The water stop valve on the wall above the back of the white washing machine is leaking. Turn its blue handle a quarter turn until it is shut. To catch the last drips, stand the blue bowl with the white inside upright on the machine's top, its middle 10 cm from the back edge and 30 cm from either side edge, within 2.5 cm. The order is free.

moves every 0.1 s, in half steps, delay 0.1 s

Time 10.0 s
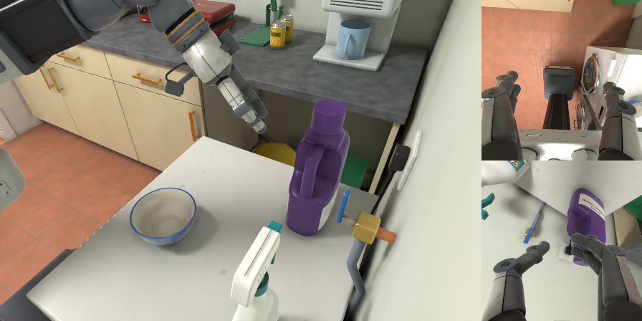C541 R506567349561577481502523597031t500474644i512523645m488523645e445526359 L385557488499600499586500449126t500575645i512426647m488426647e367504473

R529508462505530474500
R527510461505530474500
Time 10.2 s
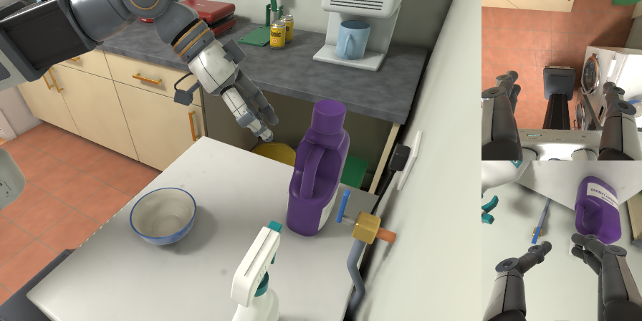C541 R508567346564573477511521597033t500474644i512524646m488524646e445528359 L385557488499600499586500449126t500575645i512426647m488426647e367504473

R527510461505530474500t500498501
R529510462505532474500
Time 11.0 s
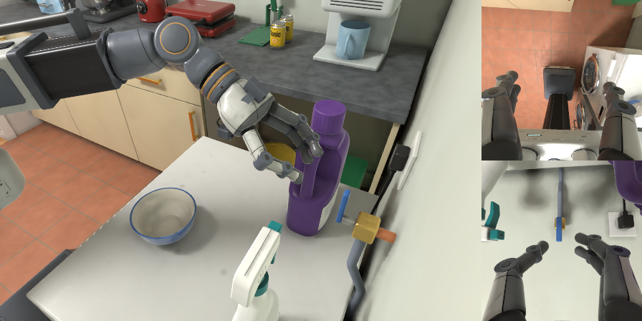C541 R521572329570552451556502583040t500471646i512528646m488528646e453543358 L385557488499600499586500449126t500575645i512426647m488426647e367504473

R507500489502508492500
hold
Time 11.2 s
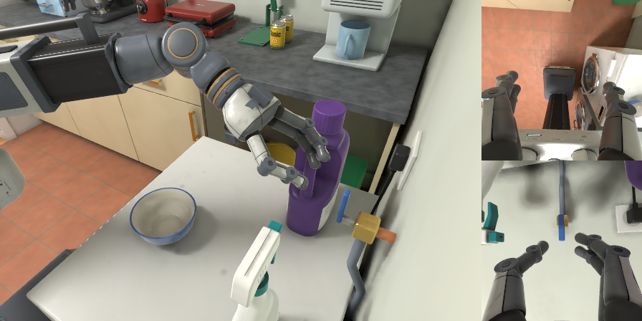C541 R522572328570550449559500581040t500471646i512528646m488528646e455544358 L385557488499600499586500449126t500575645i512426647m488426647e367504473

hold
hold
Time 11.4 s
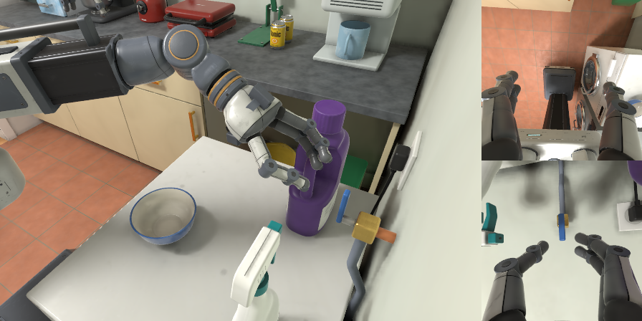C541 R522572328570550449559500581040t500471646i512528646m488528646e455544358 L385557488499600499586500449126t500575645i512426647m488426647e367504473

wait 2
R496496499
R494494498
hold
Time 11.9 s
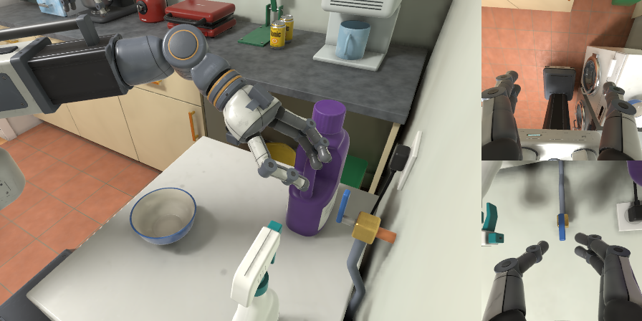C541 R522572328570550449559500581040t500471646i512528646m488528646e454544358 L385557488499600499586500449126t500575645i512426647m488426647e367504473

hold
R501498498t500501500
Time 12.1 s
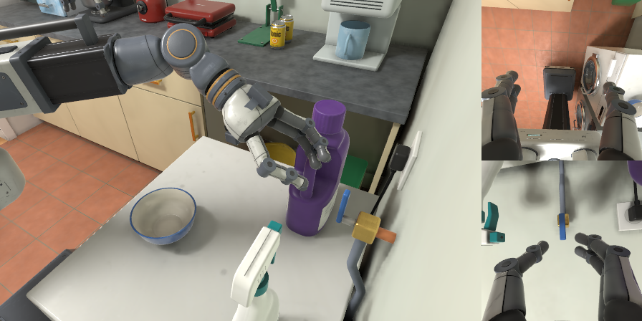C541 R522572328570550449559500581040t500471646i512528646m488528646e454543358 L385557488499600499586500449126t500575645i512426647m488426647e367504473

R508504494498502499500t500505500i500496501m500496501
R516510488497502497500
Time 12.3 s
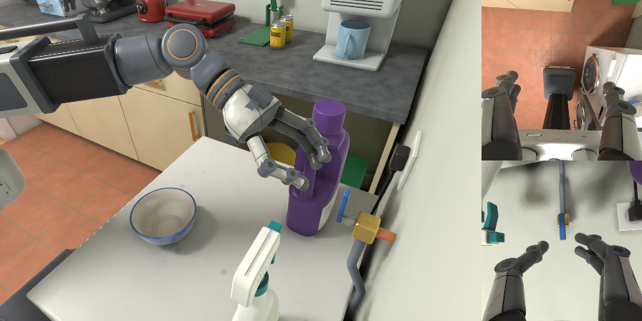C541 R523573327570550449559500581038t500472646i512527646m488527646e455544358 L385557488499600499586500449126t500575645i512426647m488426647e367504473

R523518481495500495500i500496500m500496500
R529522477496500493500t500504499
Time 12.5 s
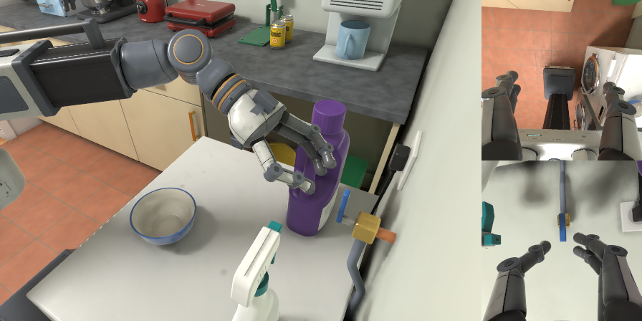C541 R525574325571548448559500580032t500475646i512524647m488524647e457547357 L385557488499600499586500449126t500575645i512426647m488426647e367504473

R529522477496500493500t500501500
R526520478497500495500i500499500m500499500
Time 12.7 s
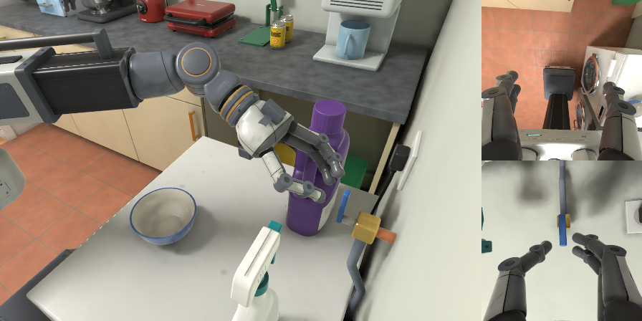C541 R528576323571546447560500580030t500477645i512524646m488524646e458548356 L385557488499600499586500449126t500575645i512426647m488426647e367504473

R521514483497500495500t500499500
R516510488497500495500t500499500
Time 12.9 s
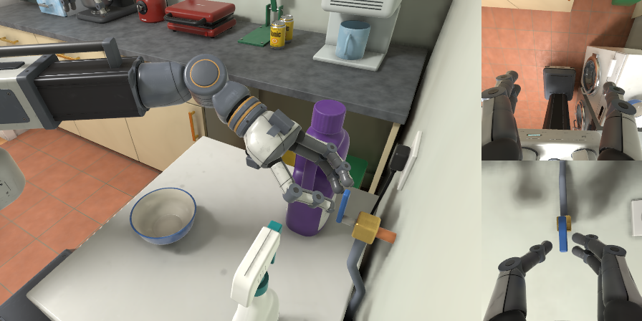C541 R531579321572544446560500580030t500477645i512523646m488523646e462552354 L385557488499600499586500449126t500575645i512426647m488426647e367504473

R506504493
hold
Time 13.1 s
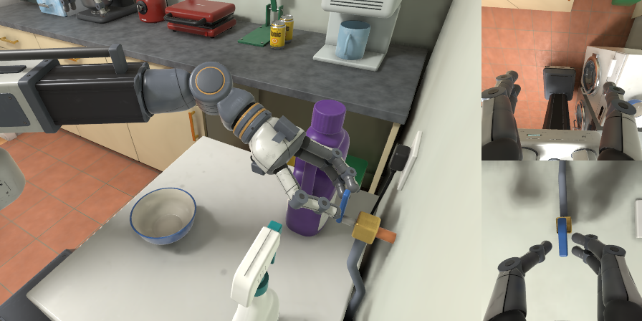C541 R532580320573542446560500580030t500476645i512523646m488523646e463553353 L385557488499600499586500449126t500575645i512426647m488426647e367504473

hold
R498496499t500505500i500495500m500495500
hold
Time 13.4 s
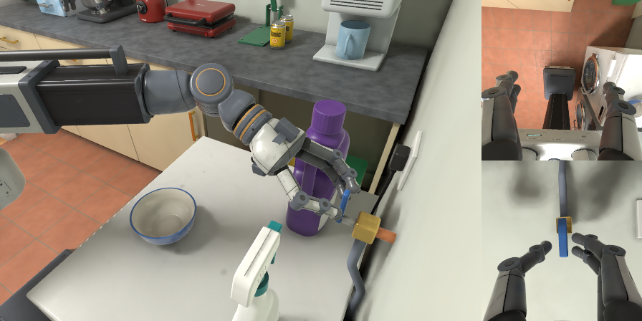C541 R532580320573542446560500580028t500477645i512522646m488522646e463554353 L385557488499600499586500449126t500575645i512426647m488426647e367504473

Rt500505500i500495500m500495500
Rt500505500i500495500m500495500
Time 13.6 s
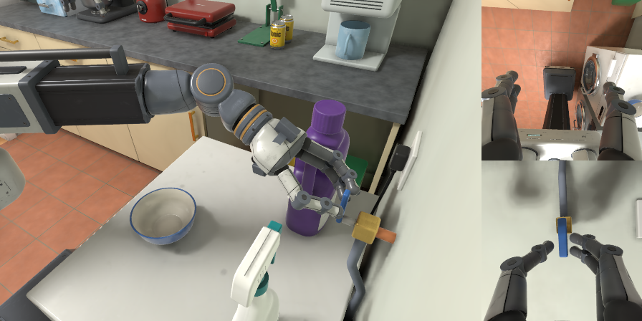C541 R532580320573542446560500580022t500480645i512519646m488519646e463554353 L385557488499600499586500449126t500575645i512426647m488426647e367504473

Rt500505500i500495500m500495500
Rt500505500i500495500m500495500
